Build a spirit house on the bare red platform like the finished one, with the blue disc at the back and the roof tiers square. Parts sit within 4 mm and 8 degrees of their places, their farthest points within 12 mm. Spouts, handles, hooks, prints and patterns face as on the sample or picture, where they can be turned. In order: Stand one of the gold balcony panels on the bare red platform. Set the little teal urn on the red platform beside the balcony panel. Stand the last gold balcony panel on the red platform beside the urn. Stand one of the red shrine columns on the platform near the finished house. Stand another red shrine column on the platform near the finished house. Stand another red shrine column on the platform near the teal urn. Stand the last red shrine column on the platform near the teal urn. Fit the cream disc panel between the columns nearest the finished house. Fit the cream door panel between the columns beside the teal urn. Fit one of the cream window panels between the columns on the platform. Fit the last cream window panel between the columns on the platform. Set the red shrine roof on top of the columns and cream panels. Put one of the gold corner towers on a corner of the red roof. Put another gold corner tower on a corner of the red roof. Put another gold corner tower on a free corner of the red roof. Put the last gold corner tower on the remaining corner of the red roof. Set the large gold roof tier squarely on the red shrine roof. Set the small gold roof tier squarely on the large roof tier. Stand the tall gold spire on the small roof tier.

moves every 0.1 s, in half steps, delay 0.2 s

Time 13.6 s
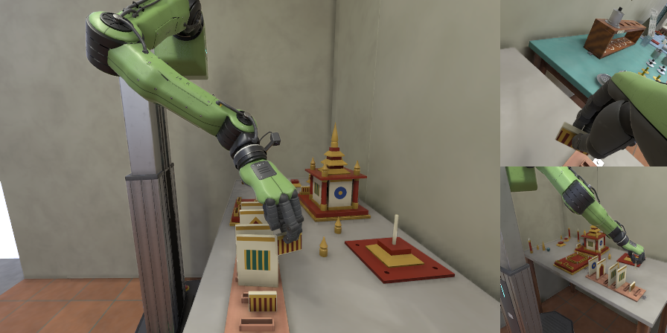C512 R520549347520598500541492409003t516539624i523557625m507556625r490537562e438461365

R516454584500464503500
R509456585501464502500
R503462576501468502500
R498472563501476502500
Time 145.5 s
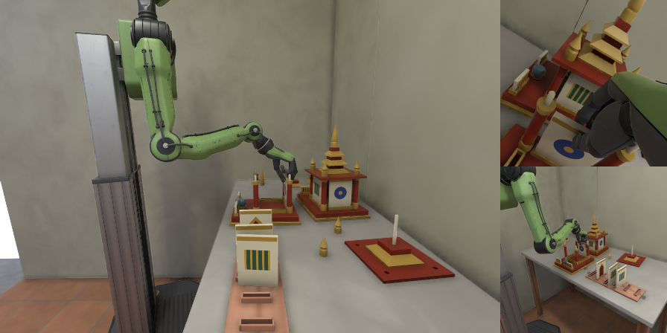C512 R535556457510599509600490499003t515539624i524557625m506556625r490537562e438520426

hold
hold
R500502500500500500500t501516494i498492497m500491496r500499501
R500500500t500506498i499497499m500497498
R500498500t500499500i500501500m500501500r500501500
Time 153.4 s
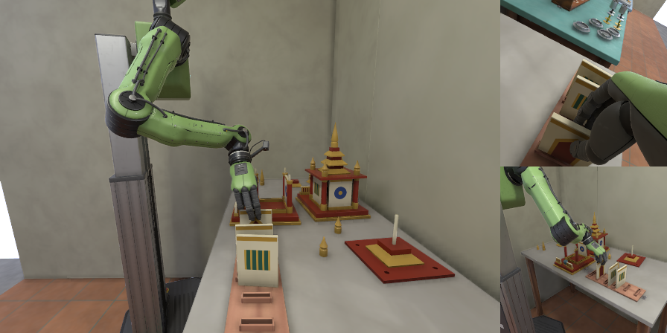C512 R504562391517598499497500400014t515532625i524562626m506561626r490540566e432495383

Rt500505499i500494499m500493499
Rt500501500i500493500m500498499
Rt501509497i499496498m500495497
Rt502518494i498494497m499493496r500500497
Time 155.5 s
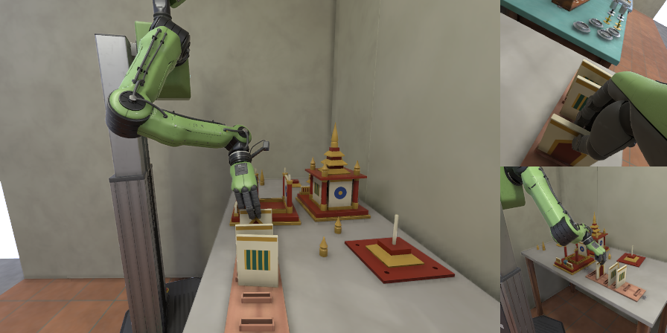C512 R504562391517598499497500400003t515537624i523555625m506555626r490536563e433495383

R509454513496486498500
R520446525497478500500
R534448540498472501500
R542452551502468503500
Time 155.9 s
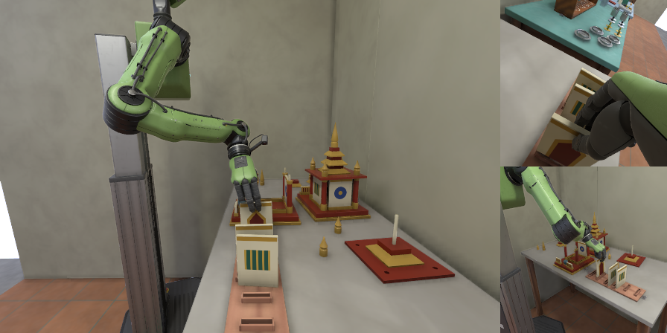C512 R505554392518598498504497400003t515537624i523555625m506554625r490536563e434492380

R548458559502466503500
R552460562502466503500
R552460562504466502500
R552460562503466500500
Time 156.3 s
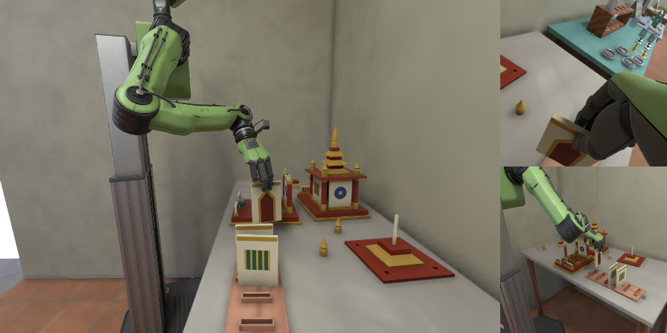C512 R515544404516599503528498404003t515537624i523555625m506554625r490536563e440496384

R552456562502464499500
R552454562502464499500
R552454562499466498500
R550452560499466498500
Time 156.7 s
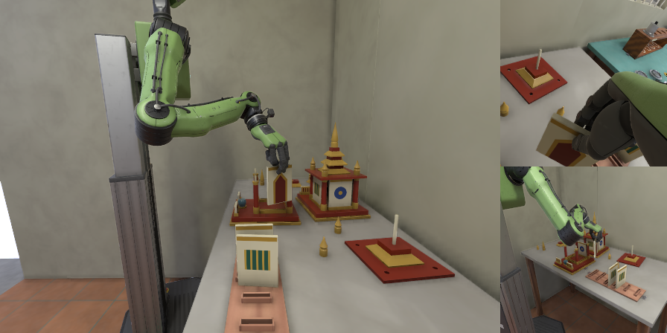C512 R526534417514599509553500415003t515537624i523555625m506554625r490536563e448503392

R548450557499468496500
R543450553498470494500
R534456544497472495500
R526464536497478495500
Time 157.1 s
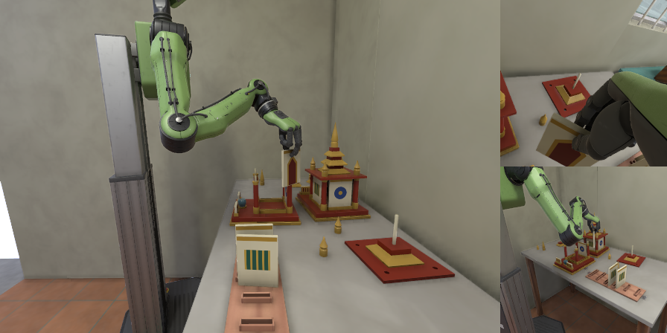C512 R537524430514598511572498431003t515537624i523555625m506554625r490536563e459509403

R519474526499486496500
R513484518500490497500
R506492508
hold
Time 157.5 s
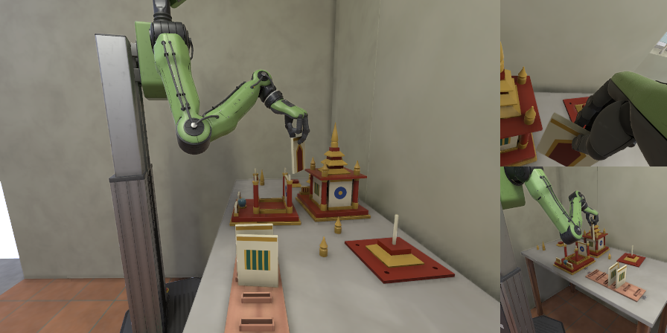C512 R542516437515598511581494442003t515537624i523555625m506554625r490536563e464510409

R500500500500500500500
hold
B500500499
B500500491
B500500476
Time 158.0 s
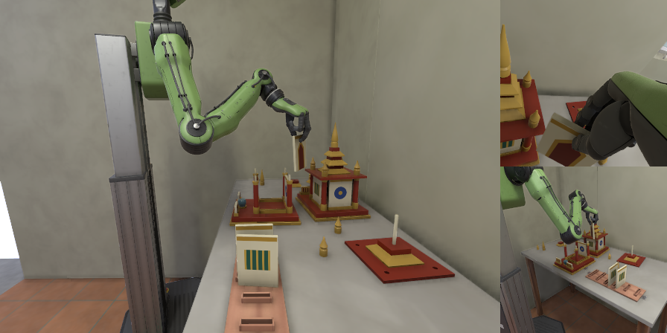C512 R543516438515598511582494443003t515537624i523555625m506554625r490536563e464510409

R499498498 B500500458
R498498497 B500500445
B500500437
R497500500 B500500434
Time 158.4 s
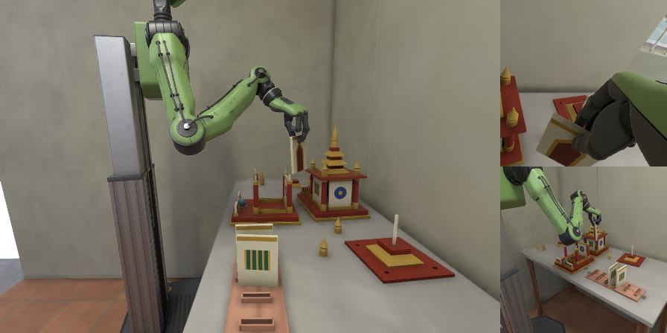C512 R537516423516598509575494434003t515537624i523555625m506554625r490536563e456510403

B500500436
B500500443
B500500455
B500500470
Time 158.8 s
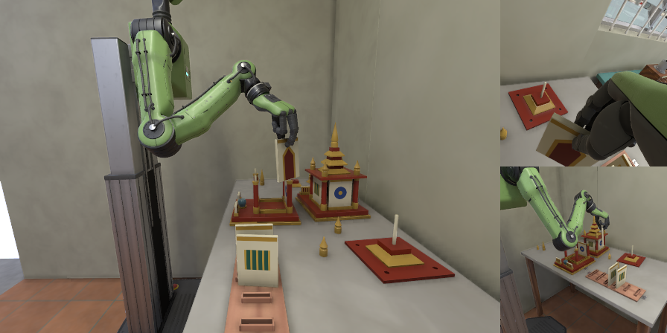C512 R524516400518598506561494421003t515537624i523555625m506554625r490536563e440510396

B500500488
R502500503 B493500503
B481500513
B467499522
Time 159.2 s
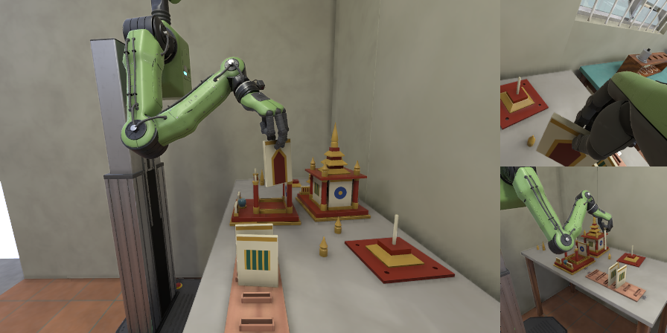C512 R519516394518598505557494418003t515537624i523555625m506554625r490536563e435510395

B455499529
R491494501 B446498534
B441498536
B440498537
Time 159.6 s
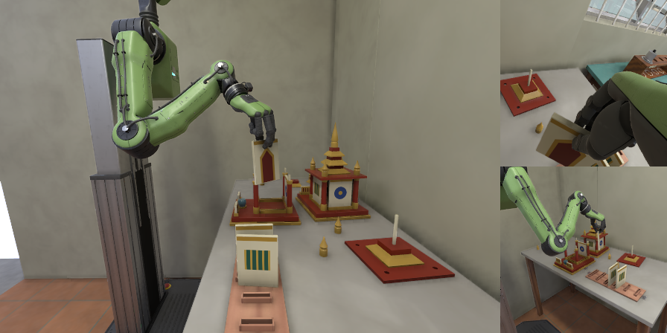C512 R507516404517598507563494423003t515537624i523555625m506554625r490536563e424510398

B443498534
B450498531
B460499524
B473499516
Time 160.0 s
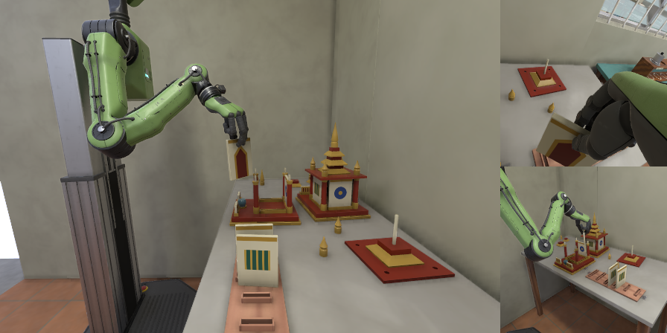C512 R488516416517598509572494431003t515537624i523555625m506554625r490536563e408510400

R507502500 B487500508
hold
hold
hold
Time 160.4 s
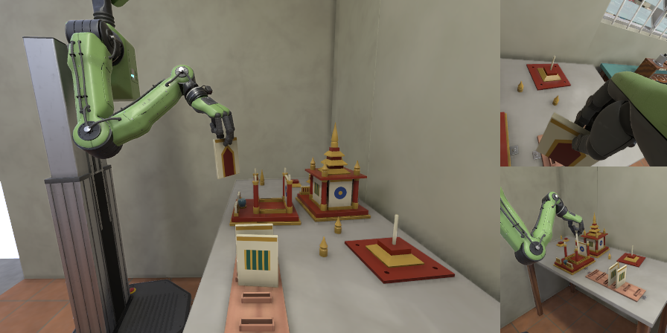C512 R484516417517598509573494432003t515537624i523555625m506554625r490536563e403510400

hold
hold
hold
hold
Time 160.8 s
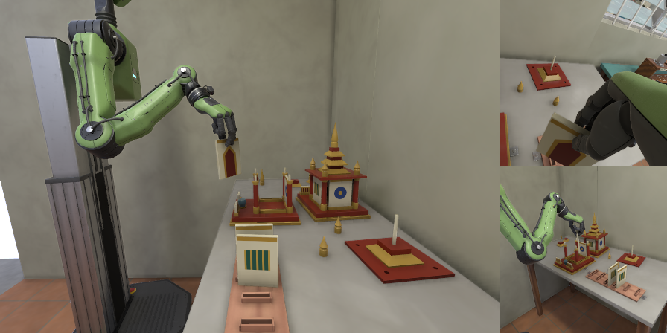C512 R484516417517598509573494432003t515537624i523555625m506554625r490536563e403510400

R508502511498494501500
R515502524500486503500
R522500541500478503500
R528500556500470503500
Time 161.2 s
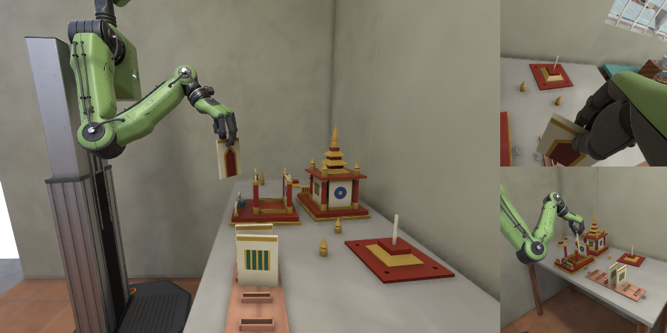C512 R486516420515598510577495436003t515537624i523555625m506554625r490536563e404511403

R535502566500466503500
R536500570498464501500
R534496572497464500500
R532494573496464498500
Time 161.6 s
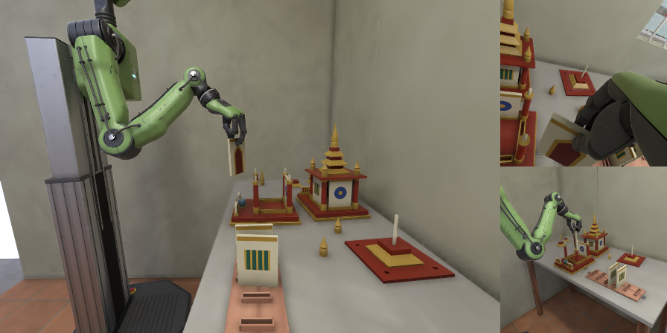C512 R494516435510599512592496460003t515537624i523555625m506554625r490536563e410514417

R532494575497462495500
R532498575497464495500
R530508572495466494500
R525520566497468492500
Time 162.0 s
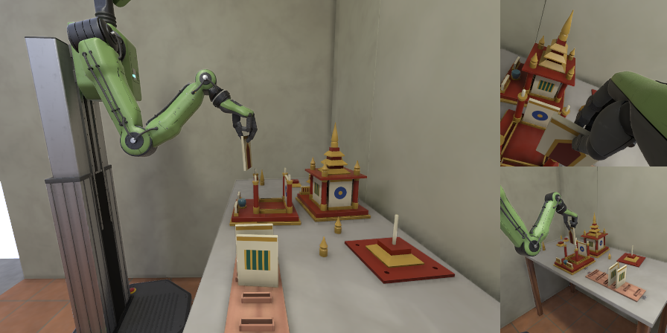C512 R500516449509599511598493484003t515537624i523555625m506554625r490536563e416515432

R513544542498480494500
R503566518
R500576503
R499576498500500500500
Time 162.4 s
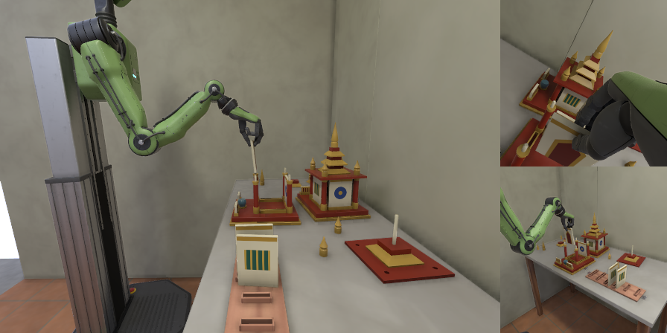C512 R504525459511599511599489499003t515537624i523555625m506554625r490536563e412517439

R500574500
R498572501
R498562501500500500500
R500548500
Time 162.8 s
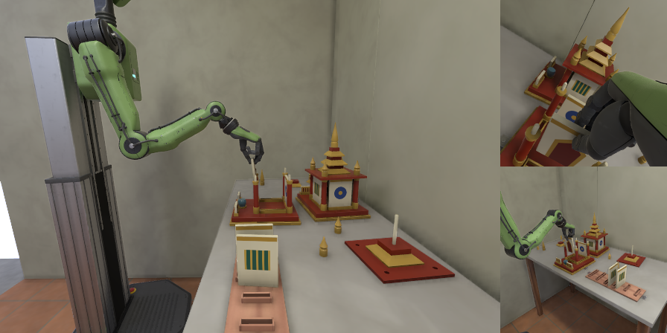C512 R504541459511599511599489500003t515537624i523555625m506554625r490536563e406519439

R500538500499498498500
R500530500
R500516500500500500500
hold
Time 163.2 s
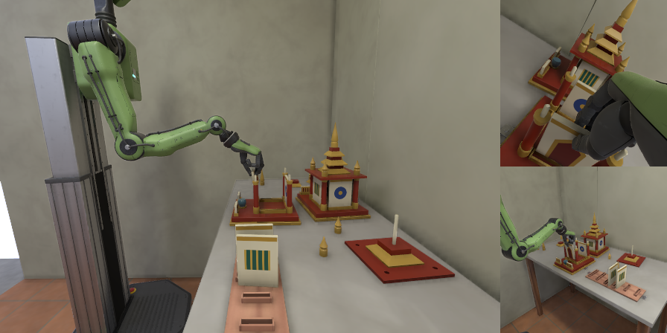C512 R504551459511599510599489501003t515537624i523555625m506554625r490536563e403519438

hold
hold
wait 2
R500498500
hold
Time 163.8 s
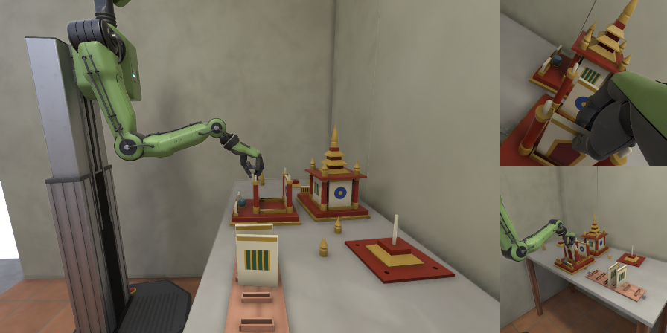C512 R504551459511599511599489500003t515537624i523555625m506554625r490536563e403519438

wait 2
R497506500
R496512498
R496514498
R500510500
R501504502
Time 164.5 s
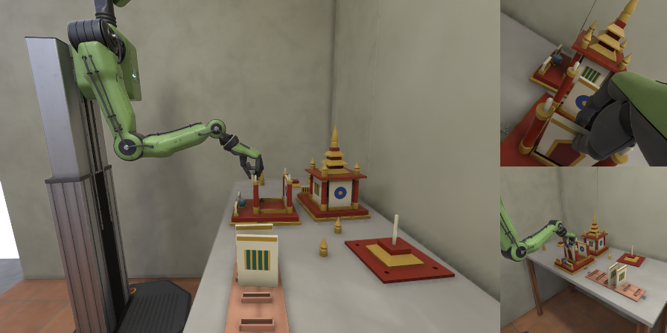C512 R503553458511599510599489500003t515537624i523555625m506554625r490536563e403519438

R501502504
hold
R501500504
R500504503
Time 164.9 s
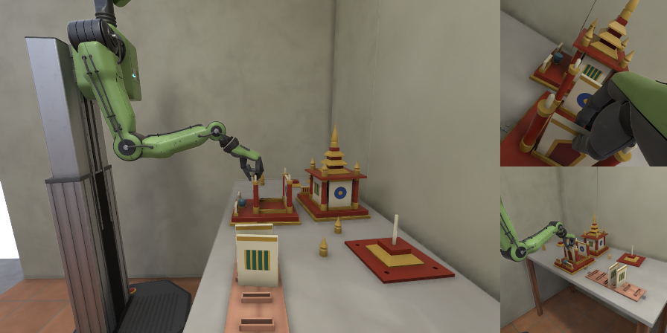C512 R504554459511599511599489501003t515537624i523555625m506554625r490536563e403519438

R500506503
R498508501500500500500
R500508500
R499508498
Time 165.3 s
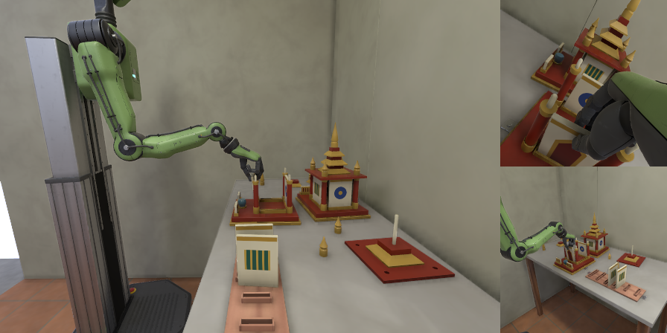C512 R504555459511599511599489501003t515537624i523555625m506554625r490536563e403519439

hold
hold
R505508494498500504500
R510510493497500510500
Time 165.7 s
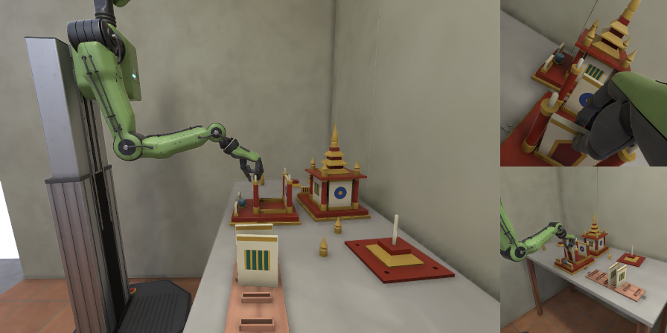C512 R504555459512599511599488501003t515537624i523555625m506554625r490536563e402519439

R513512491495500511500
R512514489495500511500
R507518490497500510500
R501522492497500507500
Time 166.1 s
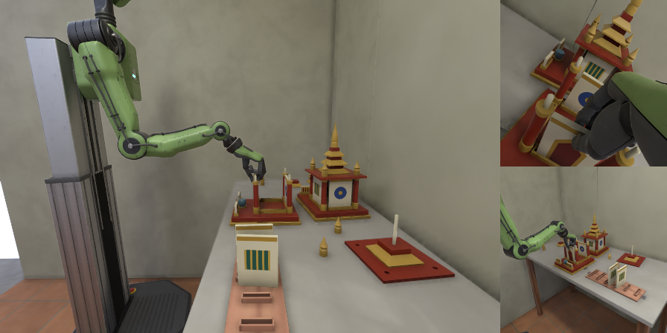C512 R506555458506599509600494501003t516538624i523556625m506555625r490536563e408518439

R499522491
hold
hold
R498512494500500503500t501511497i499494498m500494498r500499501
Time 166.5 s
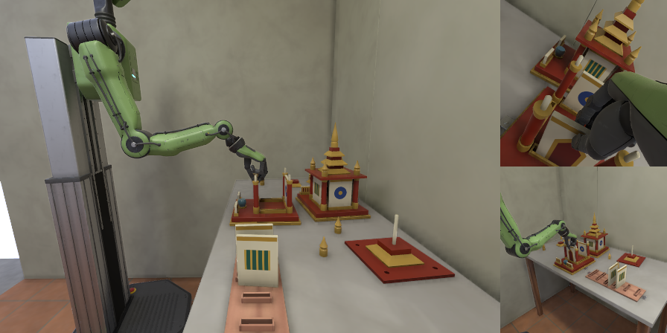C512 R507555458505600508600495501002t516538624i523556625m506555625r490536563e409518439

R499502498500500500500t499500500i500499500m500499500r500500499
R500502500t500499500i500501500m500501500r500501500
R500502500500500500500t500498500i500503500m500503500r500501500
Rt500497499i500504499m500504499
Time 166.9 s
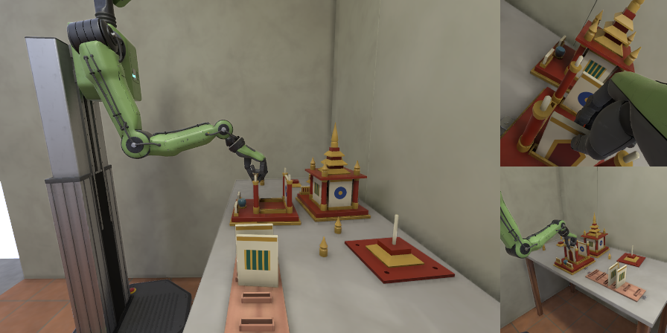C512 R507555458505600508600495502006t516536625i524557626m506556626r490537563e409518439

R499498498t500492500i500508500m500509500
R499482496t499492500i500508500m500509500r500502502
R499466496
R500464503r500503502
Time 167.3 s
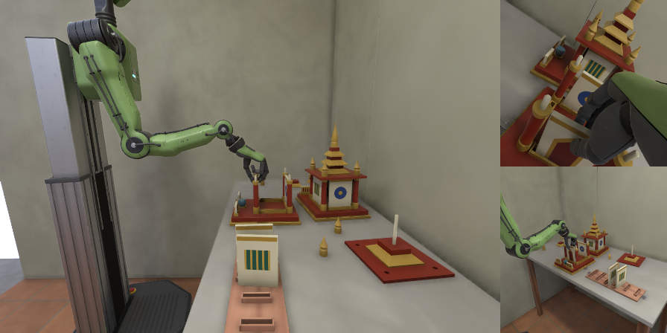C512 R506554458504600508600495501020t516530624i524564626m507564625r490537564e409518439

R500470510500498500500
R500482510
hold
hold
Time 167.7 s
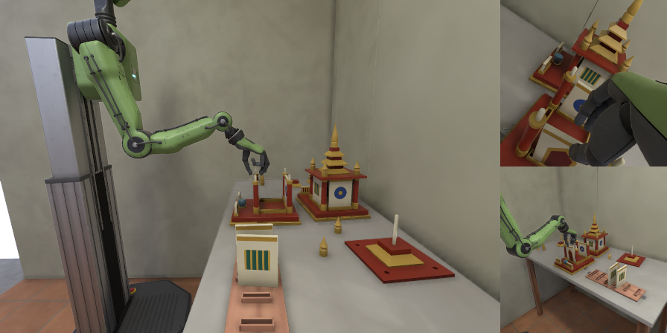C512 R506547459505600508600495502025t515527624i524567625m507567625r490540566e410517440

hold
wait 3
R501502502
hold
hold
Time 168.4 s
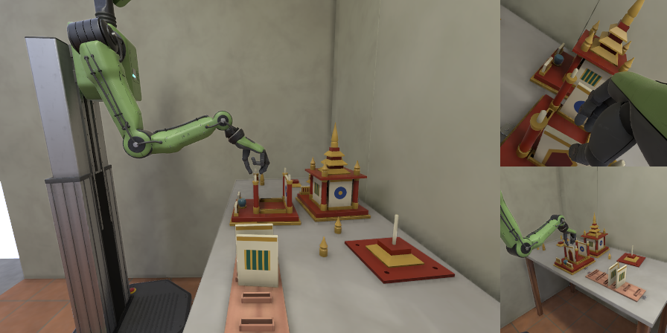C512 R506547459504600508600495502025t515527624i524567625m507567625r490540566e410517440

hold
Rt500506500i500495500m500494500
hold
Ri500494500m500494500
Rt500504500i500494500m500494500
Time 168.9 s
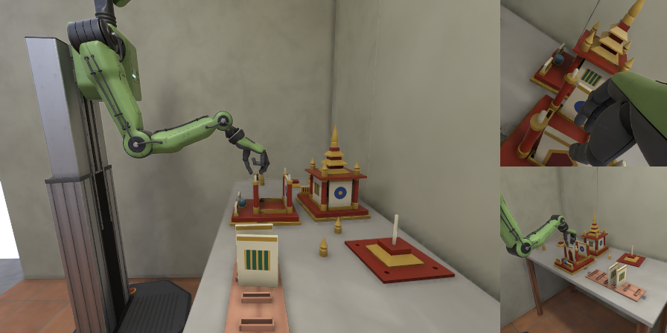C512 R507548459504600508600495502017t515531624i524563626m507562626r490540566e410517440

Rt500504500i500494500m500495500
Rt500504500
Rt500502499i500498499m500498499
Rt500506498i499496499m499496498r500500498
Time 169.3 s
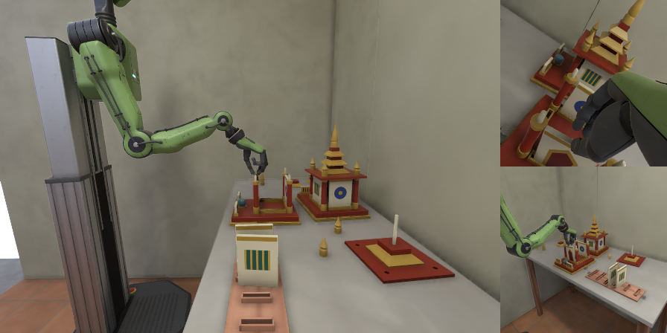C512 R506548459504600508600495502006t515536624i524557626m507556626r490540566e410517440

Rt500501500i500499500m499500500r501500500
Ri500501501m500501501r500500501
Rr500500501
Ri500501500
hold
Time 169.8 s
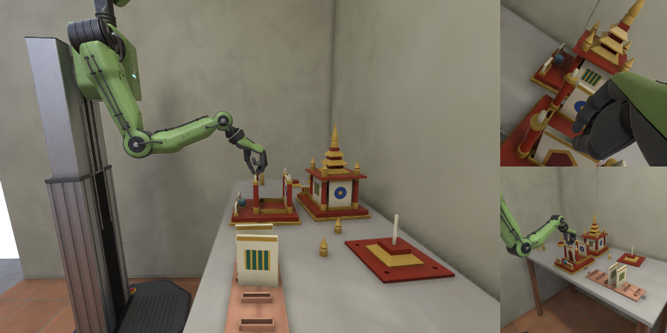C512 R506548459504600508600495502004t515538624i523556626m506556626r490540566e410517440

R497502500
R496506498
R498510497
R498512497
R498512497
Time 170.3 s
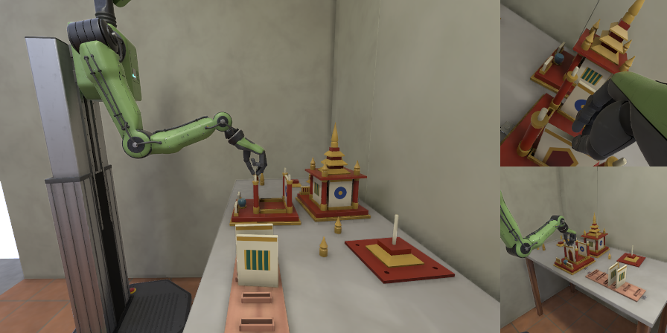C512 R506549459504600508600495502004t515538624i523556625m506556626r490540566e409518439

R498512497
R497512495500502500500
R497516495t499500500m500499499
R497516495
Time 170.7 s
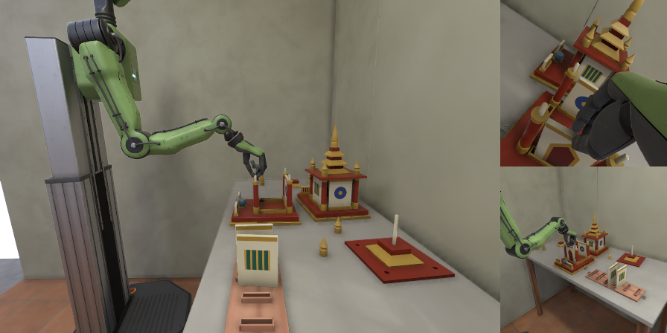C512 R506551458505600508600495502004t516538624i524556625m506557626r490540566e408518439

hold
hold
Rt498502500i500498500
Rt498503500
